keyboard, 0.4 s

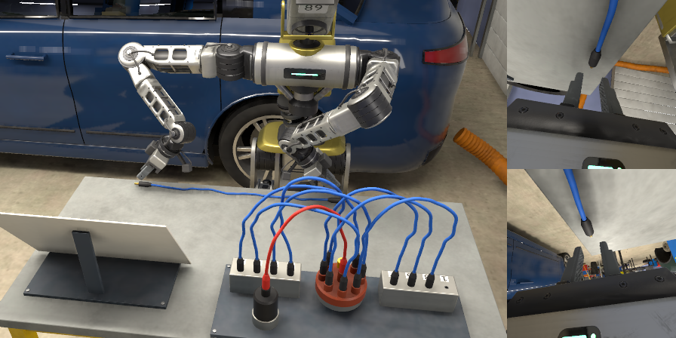R -348 915 1295, -66 74 10, -14 0 -99, 28. L 242 915 1212, 66 75 -9, 14 -1 99, 28. Base. Camera 970, 0 57 82, 100 0 0

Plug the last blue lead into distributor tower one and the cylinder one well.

R> a1 f13 L> f13 s1
